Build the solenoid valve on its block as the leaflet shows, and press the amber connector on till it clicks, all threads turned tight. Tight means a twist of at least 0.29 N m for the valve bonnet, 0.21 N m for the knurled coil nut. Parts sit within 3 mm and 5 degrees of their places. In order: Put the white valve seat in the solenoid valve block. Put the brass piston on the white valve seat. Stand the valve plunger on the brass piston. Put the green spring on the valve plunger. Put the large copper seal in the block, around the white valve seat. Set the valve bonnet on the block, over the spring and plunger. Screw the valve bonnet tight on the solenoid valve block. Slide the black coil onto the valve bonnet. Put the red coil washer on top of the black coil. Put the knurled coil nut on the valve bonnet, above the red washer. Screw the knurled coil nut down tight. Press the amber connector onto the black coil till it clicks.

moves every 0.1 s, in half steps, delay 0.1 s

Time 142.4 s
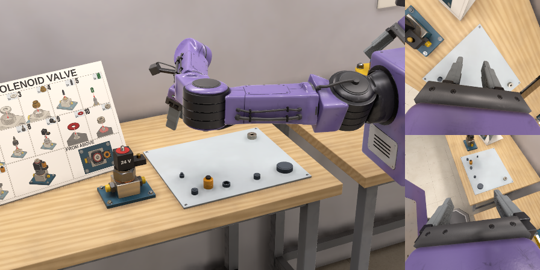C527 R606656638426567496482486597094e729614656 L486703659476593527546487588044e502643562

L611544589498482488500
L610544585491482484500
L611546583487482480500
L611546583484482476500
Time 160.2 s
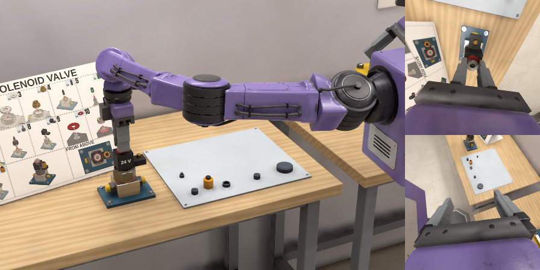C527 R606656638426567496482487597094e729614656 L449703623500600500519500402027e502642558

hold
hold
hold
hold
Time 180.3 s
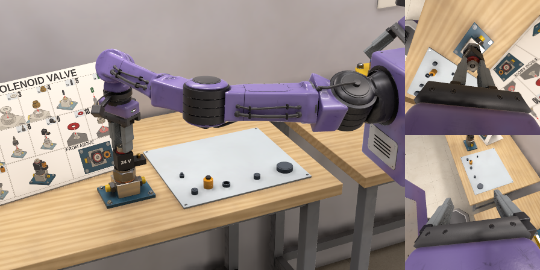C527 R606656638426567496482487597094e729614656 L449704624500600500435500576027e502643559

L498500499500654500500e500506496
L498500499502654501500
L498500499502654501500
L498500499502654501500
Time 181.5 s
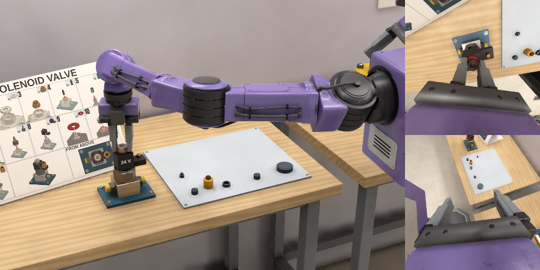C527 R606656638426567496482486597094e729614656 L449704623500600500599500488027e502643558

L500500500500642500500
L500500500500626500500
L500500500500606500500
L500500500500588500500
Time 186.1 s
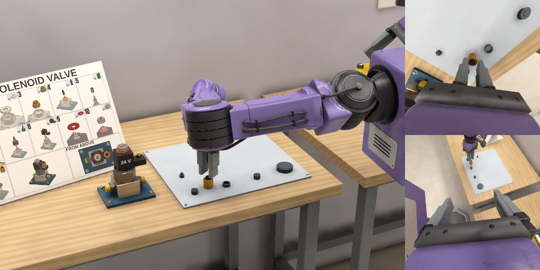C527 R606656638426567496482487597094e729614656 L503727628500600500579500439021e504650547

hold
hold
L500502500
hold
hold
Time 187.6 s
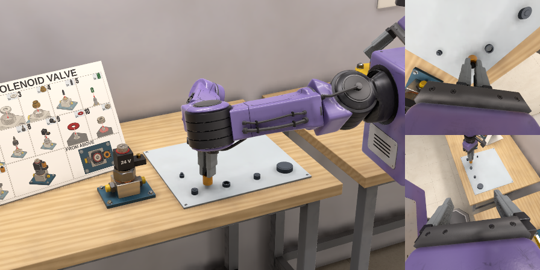C527 R606656638426567496482487597094e729614656 L502726628500600500579500439012e504651547

L415426498
L397422498
L389420497499498502500
L387420498
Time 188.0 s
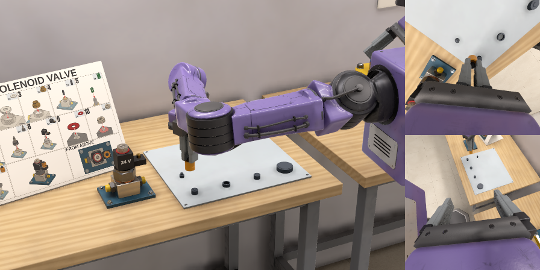C527 R606656638426567496482487597094e729614656 L489714628500600500580500440012e504651546

L387418498499498502500
L391422498
L396426497500498500500
L408442498
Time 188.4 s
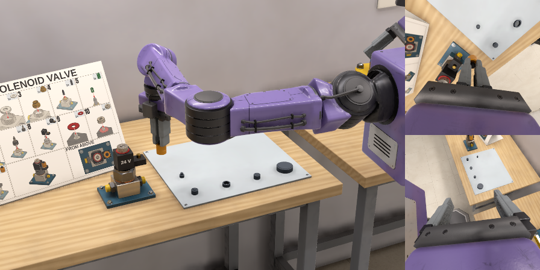C527 R606656638426567496482486597094e729614656 L469700628500600500580500441012e503646551

L423464499499498502500
L444494499499498502500
L468522500
L485534500
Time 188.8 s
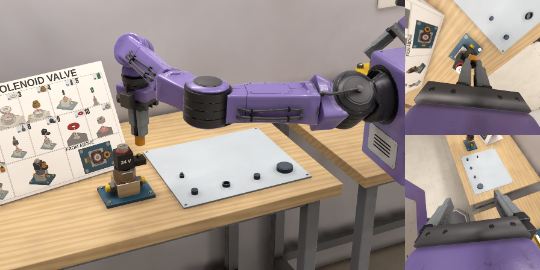C527 R606656638426567496482486597094e729614656 L460696628500600500581500441012e502642555

L496536500
L498524499
hold
hold
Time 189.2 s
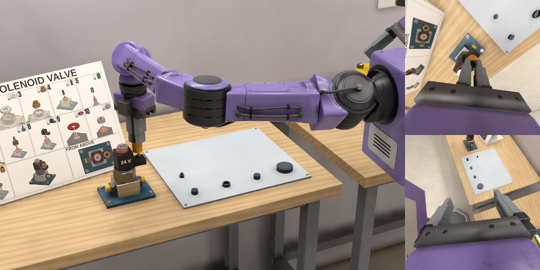C527 R606656638426567496482486597094e729614656 L458701628500600500581500442012e502641556

hold
hold
L500500500
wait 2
L502504501
L504510501
L504512501
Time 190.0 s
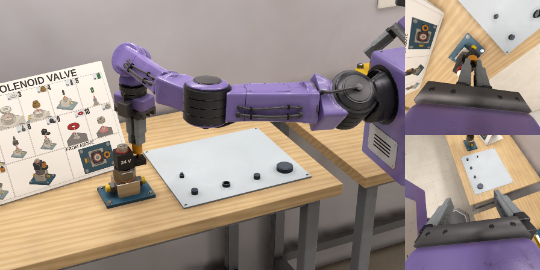C527 R606656638426567496482487597094e729614656 L458702627500600500581500442012e502642556

L502512501500502500500
L500510500500516500500
L501510498500530500500
L501510498500542500500
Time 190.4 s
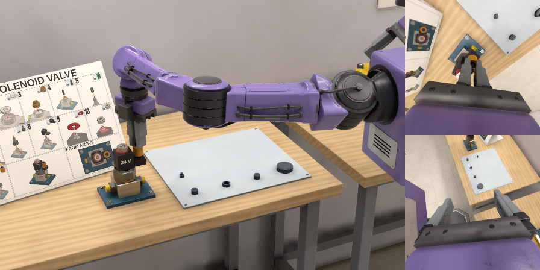C527 R606656638426567496482487597094e729614656 L459704628500600500579500439012e502642556

L501512498500548500500
L499514497500550500500
L498516499500550500500
L498516499500550500500
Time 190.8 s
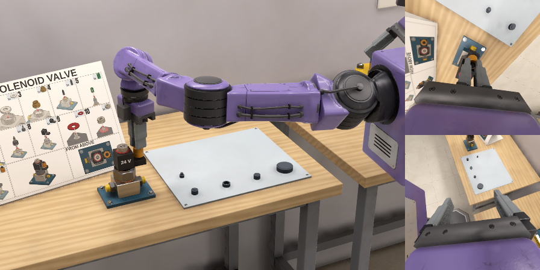C527 R606656637426567496482486597094e729614656 L459705628499600500558501419012e502642556

L498518499498548499500
L496520499498534499500
L496524499498520499500
L496526499
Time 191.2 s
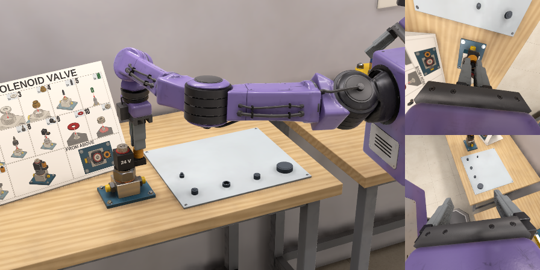C527 R607656637426567496482486597094e729614656 L459705628499600500540500409012e502642556

L496528499
L496530499
L496526499
hold
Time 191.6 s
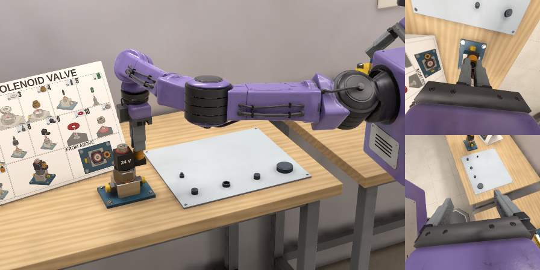C527 R607656637426567496482486597094e729614656 L459706628499600500539501408012e502642557

hold
L496524499
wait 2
L496520499
L498516499
L498510499
L498506499
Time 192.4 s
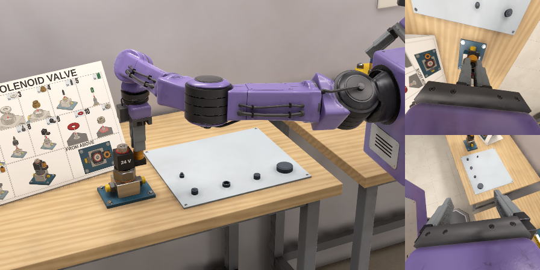C527 R607656637426567496482486597094e729614656 L459706628499600500539501408012e502642557

L500502500
L500498500
hold
hold
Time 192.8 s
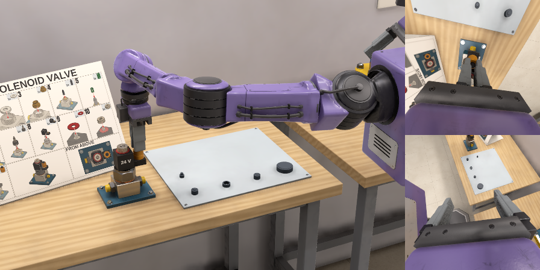C527 R606656638426567496482487598094e729614656 L459706628499600500539500408012e502642556

hold
L500498500500500500530
hold
hold
hold
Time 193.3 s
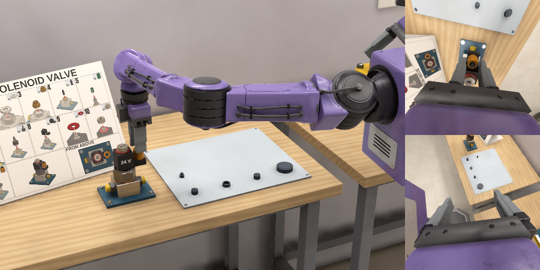C527 R606656638426567496482486598094e729614656 L459706628499600500539500408042e502642556

L501498498
L500482500
L503464499
L510446496504500506500
L520438488507500514500
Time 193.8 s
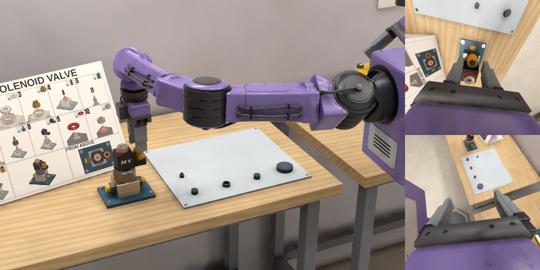C527 R606656638426567496482487597094e729614656 L459704627499600500539500408042e502642556

L533432483514500525500
L541430478518500535500
L544428477522500541500
L545428475522500541500
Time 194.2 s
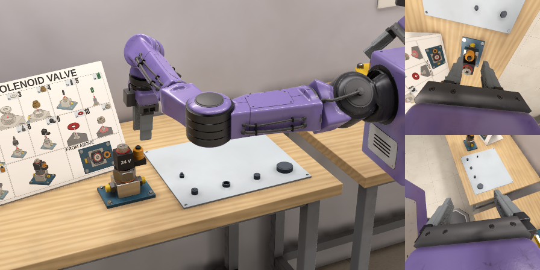C527 R606656638426567496482487597094e729614656 L463694625489599506538510408042e504650547

L542434476520498536500
L537448478516498530500
L526472484509498521500
L516494491506500511500
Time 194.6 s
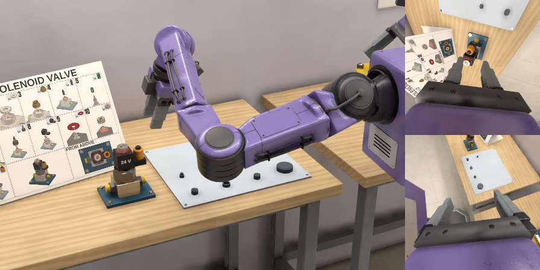C527 R606656638426567496482487597094e729614656 L470683622469593517535528411042e509661537

L508506497
hold
hold
hold
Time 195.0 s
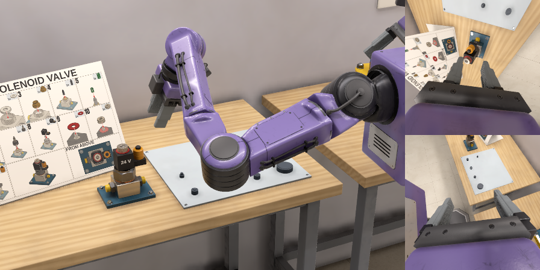C527 R606656638426567496482487597094e729614656 L472682621464591520533532411042e511664534

hold
hold
hold
hold
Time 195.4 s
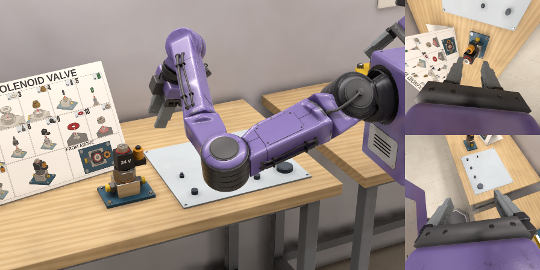C527 R606656638426567496482486597094e729614656 L472683621464591520533532411042e511664534

hold
hold
hold
hold
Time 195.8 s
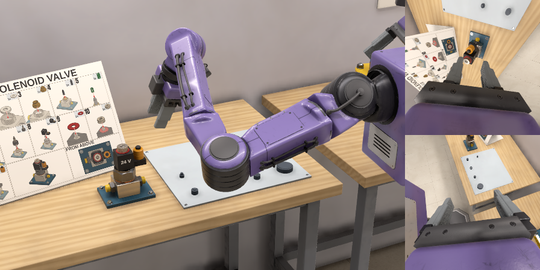C527 R606656638426567496482487597094e729614656 L472683621464591520533532411042e511664534

done
